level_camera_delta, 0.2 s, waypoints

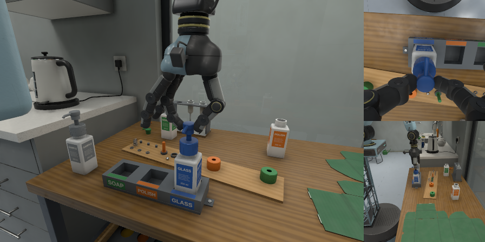R 18 131 380, -2 100 2, -94 -3 35, 20, tips 0 -21 174, 30 94 176, 0 22 177, -30 102 174. Base. Camera 339, 0 32 95, 100 0 0

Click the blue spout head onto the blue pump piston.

R500510499500500500485t500536481i500500500m500444461r500506496 B500500500
